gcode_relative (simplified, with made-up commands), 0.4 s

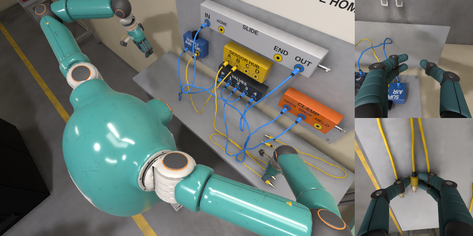R 361 -425 776, 2 -5 -100, 100 -7 3, 15, tips 0 -16 144, 12 16 146, -12 17 146. L 341 329 1058, 13 0 -99, 0 100 0, 25, tips 0 22 145, 12 -20 146, -12 -21 146. Base. Camera 11 -368 1675, 26 44 -86, 72 -68 -13

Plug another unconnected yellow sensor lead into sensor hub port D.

T1 G91 G1 X-0.5 Y0.6 Z-1.9 A0.0 B0.0 C0.0 S8.6
T1 M100 (thumb) 0.0 6.2 -0.4
T1 M100 (index) 0.0 -5.0 0.6
T1 M100 (middle) 0.0 -4.9 -0.4
T2 G91 G1 X0.0 Y0.0 Z0.0 A0.0 B0.0 C0.0 S24.9
